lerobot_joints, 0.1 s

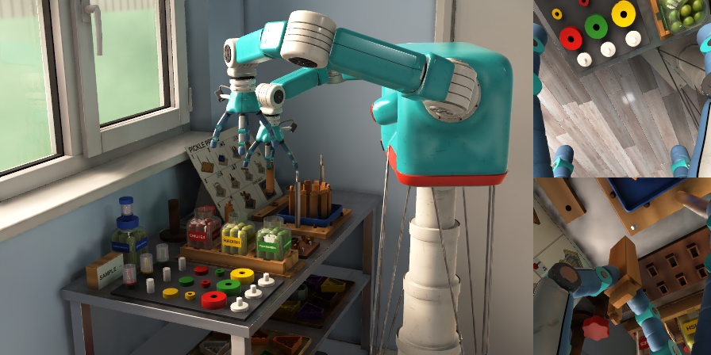R joints 59 68 -67 106 80 -80 -32, 438 -327 204, 1 -1 -100, 13 99 -1, 10, tips 0 -11 122, 78 0 121, 0 12 122, -75 0 122. L joints 106 41 -93 88 -69 79 -26, 479 104 369, 0 0 -100, 0 -100 0, 126, tips 0 73 123, 73 0 123, 0 -73 123, -73 0 123. Torso joints 493. Base. Camera 346 1711 732, 5 -96 -27, -100 -5 -1
{"right_j1.pos": 59.1, "right_j2.pos": 67.6, "right_j3.pos": -67.3, "right_j4.pos": 105.9, "right_j5.pos": 80.4, "right_j6.pos": -79.7, "right_j7.pos": -31.9, "right_grip.pos": 8, "right_thumb_x.pos": 0.0, "right_thumb_y.pos": -11.5, "right_thumb_z.pos": 121.5, "right_index_x.pos": 78.4, "right_index_y.pos": 0.0, "right_index_z.pos": 120.8, "right_middle_x.pos": 0.0, "right_middle_y.pos": 11.8, "right_middle_z.pos": 121.5, "right_ring_x.pos": -75.4, "right_ring_y.pos": 0.0, "right_ring_z.pos": 121.7, "left_j1.pos": 106.0, "left_j2.pos": 41.4, "left_j3.pos": -92.5, "left_j4.pos": 88.1, "left_j5.pos": -68.5, "left_j6.pos": 78.8, "left_j7.pos": -26.1, "left_grip.pos": 100, "left_thumb_x.pos": 0.0, "left_thumb_y.pos": 72.7, "left_thumb_z.pos": 123.1, "left_index_x.pos": 72.8, "left_index_y.pos": 0.0, "left_index_z.pos": 123.1, "left_middle_x.pos": 0.0, "left_middle_y.pos": -72.8, "left_middle_z.pos": 123.1, "left_ring_x.pos": -72.8, "left_ring_y.pos": 0.0, "left_ring_z.pos": 123.1, "t1.pos": 493.2, "forward.pos": 0.0, "left.pos": 0.0, "turn_left.pos": 0.0}

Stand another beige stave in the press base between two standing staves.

{"right_j1.pos": 56.8, "right_j2.pos": 72.3, "right_j3.pos": -65.2, "right_j4.pos": 112.9, "right_j5.pos": 81.2, "right_j6.pos": -80.0, "right_j7.pos": -12.3, "right_grip.pos": 0, "right_thumb_x.pos": 0.0, "right_thumb_y.pos": 6.4, "right_thumb_z.pos": 110.6, "right_index_x.pos": 77.0, "right_index_y.pos": 0.0, "right_index_z.pos": 121.6, "right_middle_x.pos": 0.0, "right_middle_y.pos": -13.2, "right_middle_z.pos": 103.6, "right_ring_x.pos": -75.4, "right_ring_y.pos": 0.0, "right_ring_z.pos": 121.6, "left_j1.pos": 106.1, "left_j2.pos": 41.4, "left_j3.pos": -92.5, "left_j4.pos": 88.2, "left_j5.pos": -68.6, "left_j6.pos": 78.8, "left_j7.pos": -26.1, "left_grip.pos": 100, "left_thumb_x.pos": 0.0, "left_thumb_y.pos": 72.7, "left_thumb_z.pos": 123.1, "left_index_x.pos": 72.8, "left_index_y.pos": 0.0, "left_index_z.pos": 123.1, "left_middle_x.pos": 0.0, "left_middle_y.pos": -72.8, "left_middle_z.pos": 123.1, "left_ring_x.pos": -72.8, "left_ring_y.pos": 0.0, "left_ring_z.pos": 123.1, "t1.pos": 493.1, "forward.pos": 0.0, "left.pos": 0.0, "turn_left.pos": 0.0}
